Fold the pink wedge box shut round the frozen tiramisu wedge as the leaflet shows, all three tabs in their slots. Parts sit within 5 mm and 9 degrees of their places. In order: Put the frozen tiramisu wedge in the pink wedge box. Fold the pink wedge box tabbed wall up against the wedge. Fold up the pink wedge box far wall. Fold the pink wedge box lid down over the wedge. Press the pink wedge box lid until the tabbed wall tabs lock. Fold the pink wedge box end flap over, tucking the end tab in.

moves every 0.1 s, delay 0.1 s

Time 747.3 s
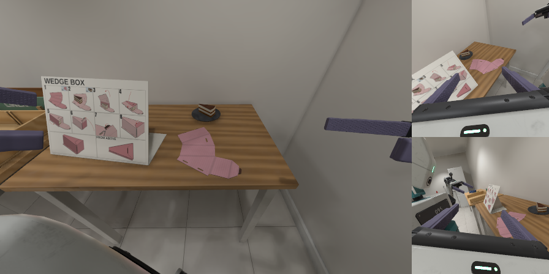C540 R552533291404507526527537589128e607585225 L431529297560550563568509428128e367565236 E524539

hold
B502500504
B507500514
B515500529
B522501542
B527502553
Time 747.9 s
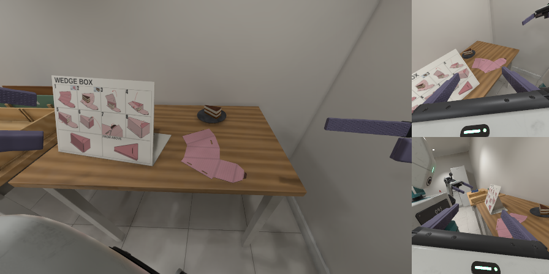C539 R552533291404507526527537589128e607585222 L431529297560550563568509428128e366565237 E524539

R499500501 L499500500 B531502562
B535502569
B537502572
B537502572
R499500500 B535502570
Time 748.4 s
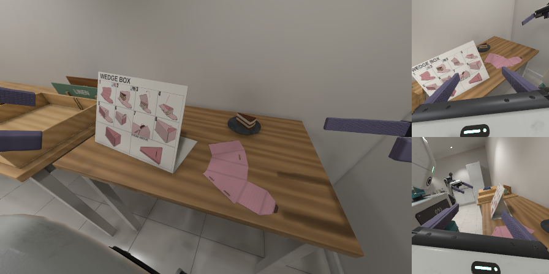C540 R552533291404507526526537589128e607585220 L430529297560550563568509428128e366565237 E524539

B532502564
B528502556
B522502545
B516501533
R501499499 B509500519
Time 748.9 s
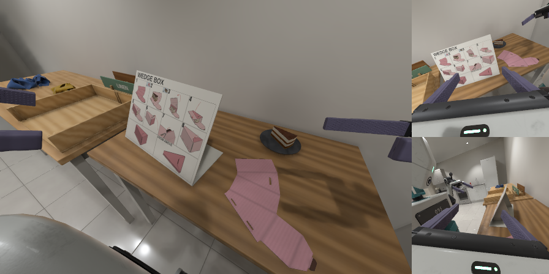C540 R551533291404507526526537589128e607585223 L430529297560550563568509428128e367565237 E524539

L501500500
R501500498
hold
hold
hold
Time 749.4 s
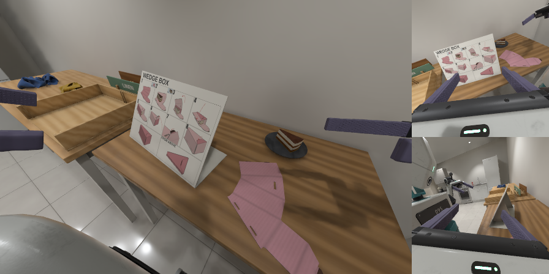C540 R552533291404507526526537589128e607585225 L431529297560550563568509428128e367565236 E524539

E495502
E474508
E443516
E413525
E398529
E403528
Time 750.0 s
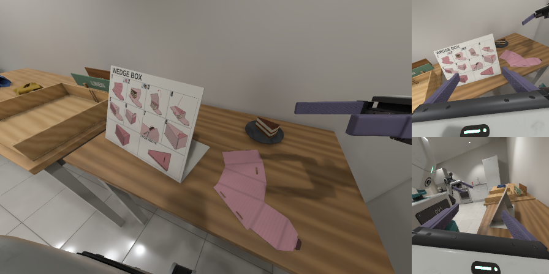C543 R538531301400507506509537593128e606584247 L418528284547550573581509442128e368563211 E512543

E429520
hold
hold
hold
hold
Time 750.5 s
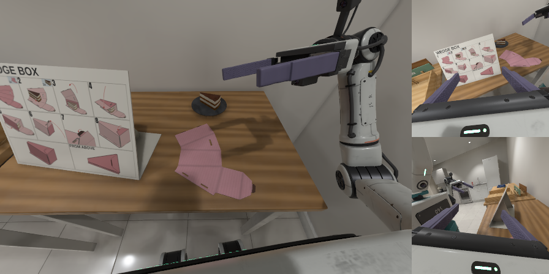C549 R510529312405507471475537590128e592582286 L404526254518550585596509475128e382561168 E492549

hold
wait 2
R500505507501501496497 L503497505498502499500
R500510516501503492490 L506494511495505497497
R499516527502505488500 L511492521491508495500
R499523536503507483481 L517493529488510493493
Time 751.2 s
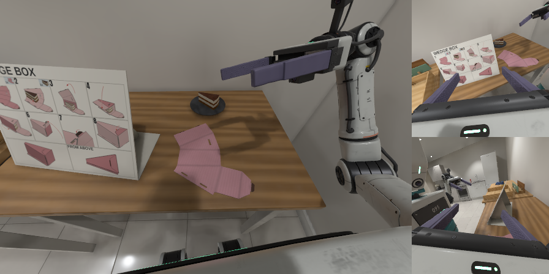C549 R510531316405513472479537590128e593579288 L405525255521552582596506472128e379557169 E491549

R500528544503509479500 L525499537485512491500
R500531548504510477494 L531507541482513489497
R501528545504510479500 L536515540481512489500
R501523539504509482496 L539523535481511490496
R501518530503507486500 L542528528481510493500
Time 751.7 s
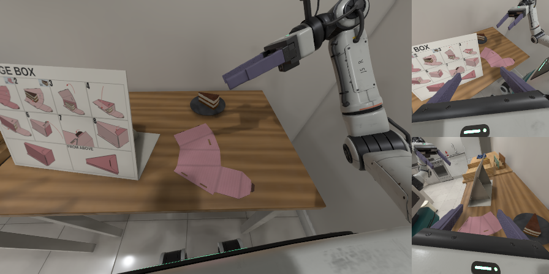C549 R510546339413548488506535594103e593564297 L420526275548568555586477454118e363536193 E491549

R501515524503506488495 L543532522482508497495
R501516526503507488500 L545534516485507501500
R502519532503508485491 L546535512488506506494e504493560
R502524541504510481500 L545534512493504512500e512487565
R503528548506512478491 L544531514498502518493
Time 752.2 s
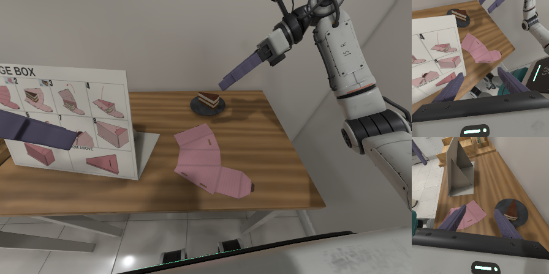C549 R510556355428570501527526593085e588555303 L444544286556580522577459452103e361531228 E491549

R504531550506513478500 L543524523506498521500
R504531548506512479500 L541516533513495521494
R503532534505508485500 L539509541516492517500
R502531518504505492500 L537505546516491512496
R501525507502503496500 L535508547512491507500
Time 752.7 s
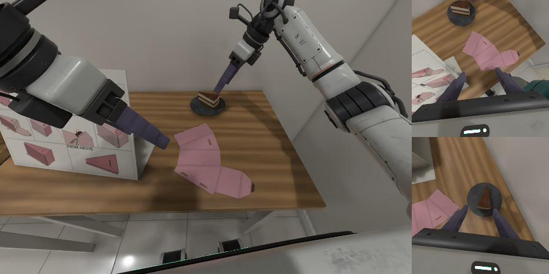C549 R512572379461590519550503587076e575546309 L468556301524591533589494454090e381518266 E491549

R500516502501501499497 L532515547507492503497
R499508500501500500497 L527524545503493500500
R499503500500500500497 L523531543500493498497
L518537539498493498500
L514541533497495498500
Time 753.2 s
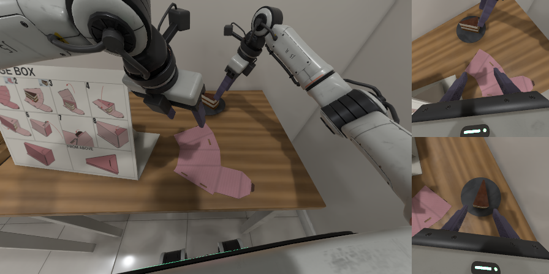C549 R512580381464591522552500585076e575549308 L485567325512589543594503467080e403518283 E491549

L507540521498497498500e510519508
R500500500e498503500 L501535510e501515503
L498525504
L498516501
L499507501
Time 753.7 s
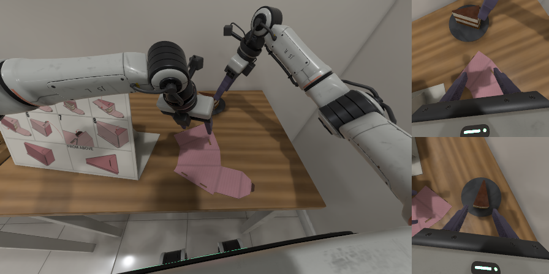C549 R512580381464591522552500585073e574550308 L489587335512591540596500472080e409528288 E491549

hold
hold
hold
R498507502500499500500 L500507500
R495515505500498500500 L500515500
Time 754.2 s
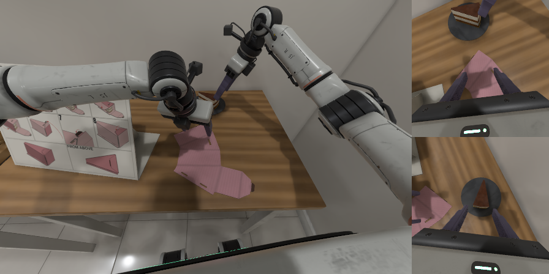C549 R512581381464591522552500585073e574550309 L489589335512590541596500472080e408529288 E491549

R493521506 L500520500
R492521505500499500500 L500520500
R493520505 L500517499
R493518504 L500512500
R494514503 L500509500
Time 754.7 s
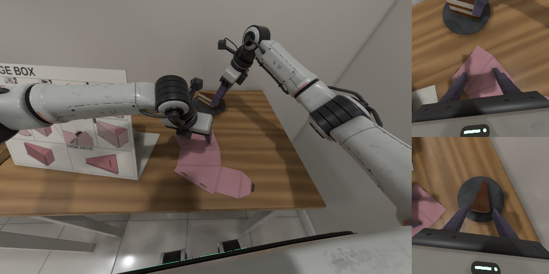C549 R508591384464591521550500587073e570553309 L489599335512591541596500472080e408534288 E491549

R496509502501500500480 L500508500
L502509498499498500500
R500502501 L506509496499496500500
L512509493499494500500
L517509489498491500500
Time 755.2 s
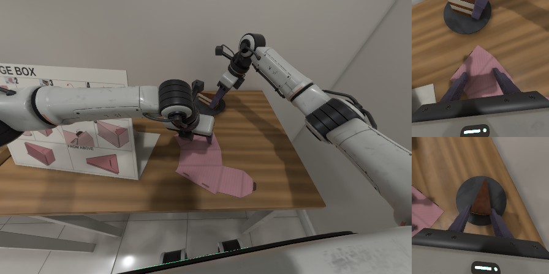C549 R507595385464591522550499587057e569554309 L490600335510590543597500476080e410535289 E491549

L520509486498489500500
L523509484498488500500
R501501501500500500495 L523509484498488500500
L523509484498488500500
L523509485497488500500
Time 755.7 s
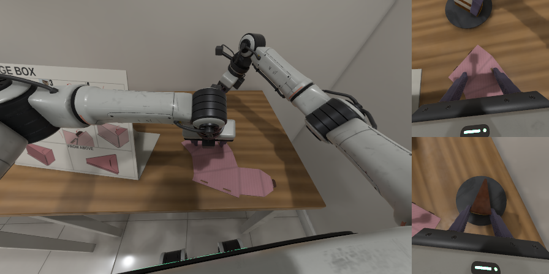C549 R507595385464591521550500587057e569554309 L500599328501590545600500498080e423535293 E491549

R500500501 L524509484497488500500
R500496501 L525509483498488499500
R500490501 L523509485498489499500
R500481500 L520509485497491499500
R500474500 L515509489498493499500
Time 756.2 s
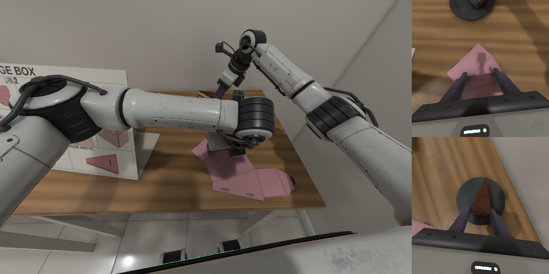C549 R507592385464591521550499587057e569553309 L511600322490590543598501520080e441535294 E491549

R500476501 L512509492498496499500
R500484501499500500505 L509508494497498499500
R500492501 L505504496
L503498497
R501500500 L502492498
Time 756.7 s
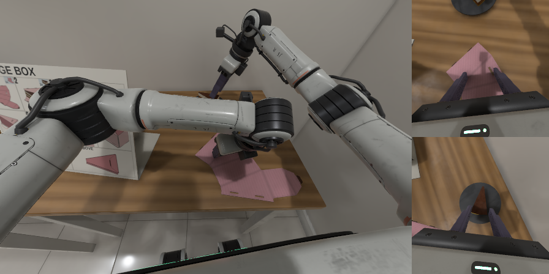C549 R507582385464591521550500587052e567547310 L515599319489590541596500527080e448536293 E491549

hold
L500497500
hold
R501500500500500500521 L500501500
R503501497 L500504500
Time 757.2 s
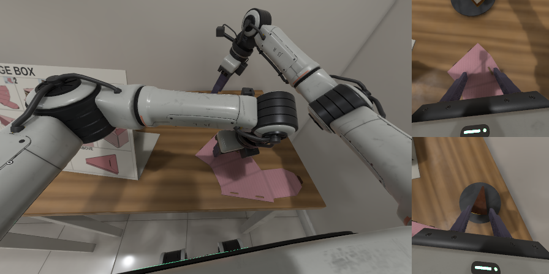C549 R507582385464591521550500587063e567547310 L515597319489591541597500526080e448534293 E491549

R505502495500501500500 L500506500
R507502494 L500507500
R507502495 L500507500
R504506496500501501500 L500507500
R501511499 L500509500500499500500
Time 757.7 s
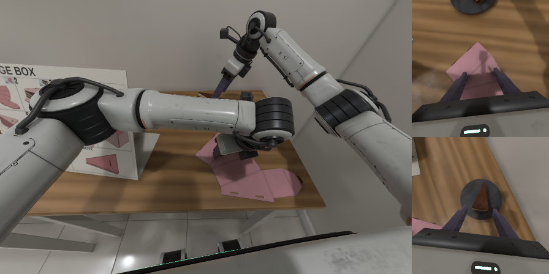C549 R510583382464591522551500586074e572549309 L515600319489591541597500526080e448536293 E491549

R498516502 L501509499499496500500
R494519504 L503509498499494500500
R492519505 L504509498499492500500
R493517505 L504509498499492500500
R495513504 L504509498499492500500
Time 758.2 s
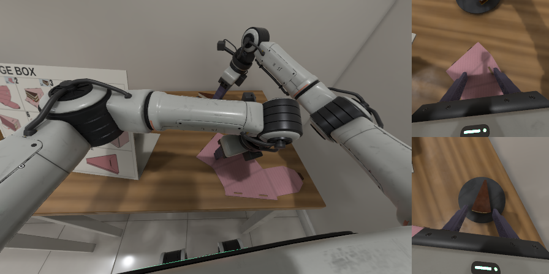C549 R508592384464590522552500586074e571553309 L516600319485590541594500535080e451536293 E491549

R497509502500500500477 L504508498498493500500
L503503498498495500500
R500502501 L502497499
L501487499e500485499
L500478500e498477499
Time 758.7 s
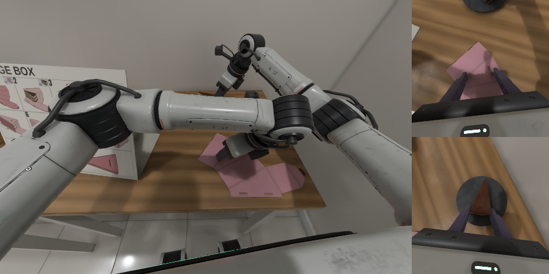C549 R506594384463590522552500586057e570554308 L517598318481591538591501542080e454536292 E491549

L500476500e498480499
R500500501500500500492 L500478500e499479498
L500485500500500500500e498483498
L500490501e499487498
L500495500e499493499
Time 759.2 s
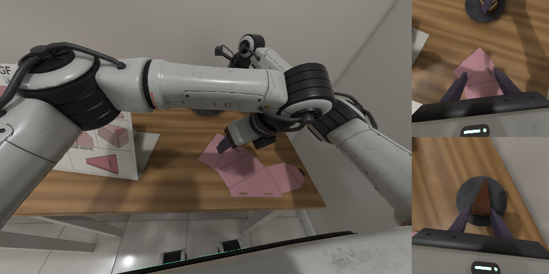C549 R506595384464591522552500586056e569555308 L517588318482591538591500542080e454525291 E491549

Le500496499
hold
hold
hold
R500496500 L492499502499503501495
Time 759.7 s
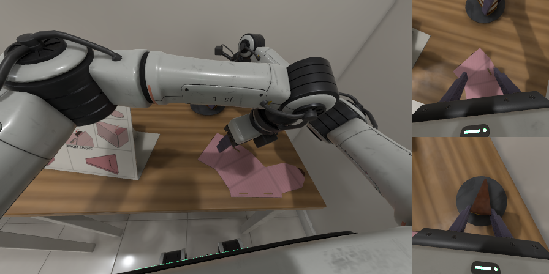C549 R506595384464591522552500586056e569554308 L517587318482591538591500542080e454522291 E491549

R500492500 L483497504497507502488
R500485500 L476496505495510503500
R500479499 L471495506494512503492
R500475499 L469494507494513504500
R499476500 L468494507494513504492
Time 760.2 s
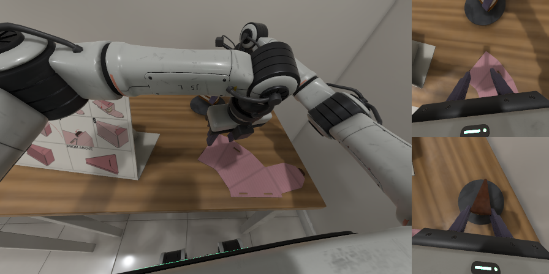C549 R506587384464591522552500586056e569551309 L505584320484593534596507526060e443521292 E491549

R500481500 L469495507494513504500
R500487500 L471495507494512504497
R500493500 L479496505496508503500
L487497503498505502500
R500499500 L493499501499503501500
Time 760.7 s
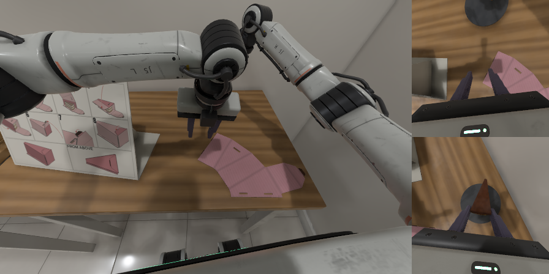C549 R506580384464591522552500586056e568546310 L491582324485595529599515505049e428520292 E491549

L497500501
hold
hold
hold
B499500499
B491500491
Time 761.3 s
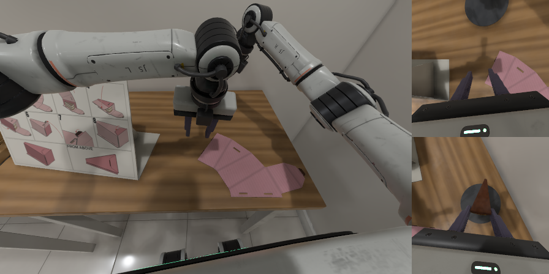C549 R506580384464591522552500586056e568546310 L490582324484595528599515503049e426520291 E491549

B478500477
R502498499 B463501462
L502498498 B451502450
R501498499 B446503445
B447503445
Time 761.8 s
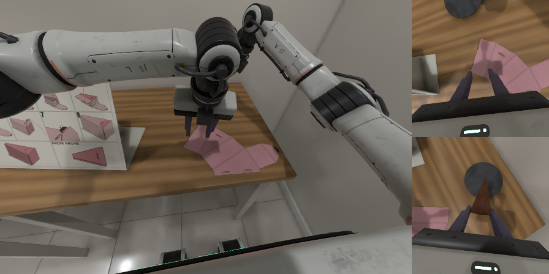C549 R507580384464591522552500586056e565546315 L490582324484595528599515503049e424520293 E491549

R500500500 B452502451
B463501462
B478501476
R498501501 L499501502499500500500
R497502501 L498502502
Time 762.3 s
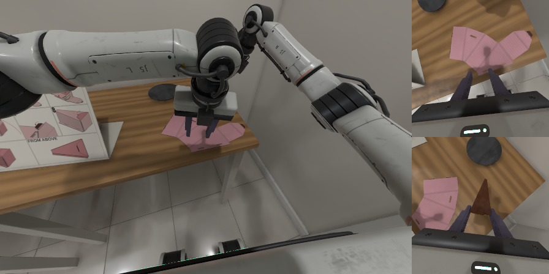C549 R507579384463590522552500586056e568546311 L490581324484594529599516503049e426520292 E491549

hold
hold
hold
hold
R500500491500494500500 L493500506499501501500
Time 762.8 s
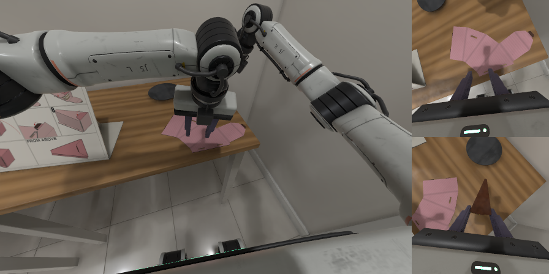C549 R506580384464591522552500586056e568546310 L490582324484595528599516503049e427520291 E491549

R500500481500488500500 L484500512497503501500
R500501471500482500500 L475500520496505502500
R500502464499477500500 L467500526495506503500
R500501462499475500500 L463500529494507504500
R500501464499476500500 L463500529494507503500
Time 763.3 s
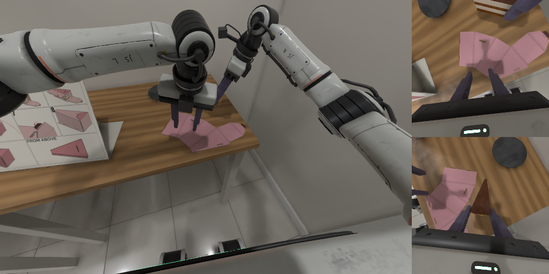C549 R506580370459591510523500597056e574549309 L477582334482596522598519494049e421521290 E491549

R500501471499481500500 L469500524495506503500
R500501476499484501500 L476500519496504502500
R501501473500482501500 L478500518497504502500
R501500468500480500500 L476500519497505502500
R501500469499480500500e508497498 L469499525495506503500
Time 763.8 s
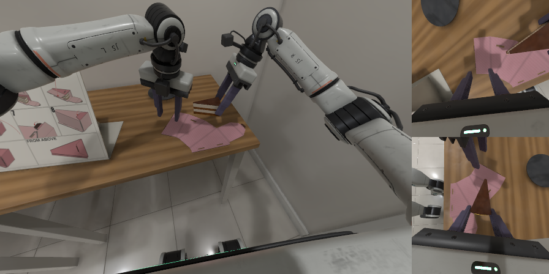C549 R506581354458591495486499599056e579553307 L462582346480597515596522482049e417522290 E491549

R501501473499482500500e510493498 L462499530494507503500
R501503475499484500500e509494498 L464500529494507502500
R501505477500485500500e505498499 L469500525495506502500
R501513481500487500500e505505497 L478499518497504502500
R502523485499491500500 L487499511499503502500
